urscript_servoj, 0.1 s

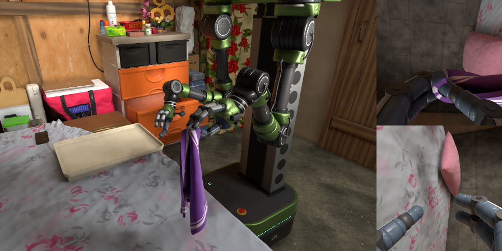R joints 0 -18 131 22 -89 -40, 470 -91 706, 69 66 -31, 22 21 95, 39, tips 0 -29 145, 12 28 146, -12 27 146. L joints 18 3 142 9 -98 -8, 571 334 912, 99 10 -5, -5 1 -100, 0, tips 0 6 144, 12 -1 147, -12 -3 146. Torso joints 368. Base. Camera 911 847 1192, -48 -77 -41, -85 53 0
servoj([0.0073, -0.3095, 2.2859, 0.3786, -1.5519, -0.6953]) # right
rq_move(175) # right
set_thumb([0.000, -0.029, 0.145]) # right
set_index([0.012, 0.028, 0.146]) # right
set_middle([-0.012, 0.027, 0.146]) # right
servoj([0.3224, 0.0500, 2.4730, 0.1572, -1.7088, -0.1398]) # left
rq_move(255) # left
set_thumb([0.000, 0.006, 0.144]) # left
set_index([0.012, -0.001, 0.147]) # left
set_middle([-0.012, -0.003, 0.146]) # left
set_torso([0.368])
set_base([0.000, 0.000, 0.0000])

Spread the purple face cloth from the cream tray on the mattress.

rq_move(174) # right
set_middle([-0.012, 0.028, 0.146]) # right
servoj([0.2937, 0.0763, 2.4487, 0.2156, -1.7377, -0.1892]) # left
set_thumb([0.000, -0.020, 0.128]) # left
set_index([0.012, 0.020, 0.134]) # left
set_middle([-0.012, 0.020, 0.134]) # left
set_base([0.000, 0.000, 0.0005])
